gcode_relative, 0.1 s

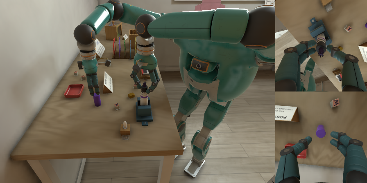R 592 -265 97, 0 0 -100, 49 87 0, 47, tips 0 -33 146, 12 32 147, -12 32 147. L 472 -73 140, 0 0 -100, 28 -96 0, 28, tips 0 23 145, 12 -22 147, -12 -22 147. Base. Camera 867 296 501, -57 -59 -58, -72 69 0

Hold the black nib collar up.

T1 G91 G1 X0.0 Y0.0 Z0.0 A0.0 B0.0 C0.0 S47.9
T2 G91 G1 X0.0 Y0.0 Z0.0 A0.0 B0.0 C0.0 S19.8
T2 M100 (thumb) 0.0 -2.5 0.0
T2 M100 (index) 0.0 3.1 0.0
T2 M100 (middle) 0.0 2.5 0.0
